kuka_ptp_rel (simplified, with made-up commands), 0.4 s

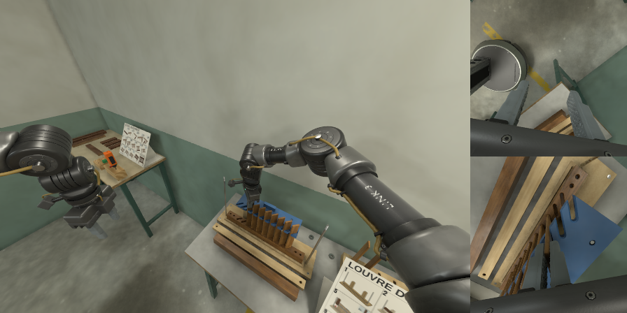R joints 95 6 -125 67 -59 17 60, 613 -128 232, 0 0 -100, 100 9 0, 6. L joints 118 50 -119 118 -76 13 -119, 459 351 384, 0 0 -100, 100 -9 0, 52. Torso joints 940. Base. Camera 137 -9 834, 82 -9 -56, -11 -99 0

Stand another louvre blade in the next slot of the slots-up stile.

R: PTP_REL {A1 0.10, A2 0.35, A3 0.18, A4 0.68, A5 0.10, A6 -0.45, A7 0.28}
R: GRIP(28.0)
L: PTP_REL {A1 0.09, A2 0.12, A3 0.02, A4 0.22, A5 -0.03, A6 -0.02, A7 0.10}
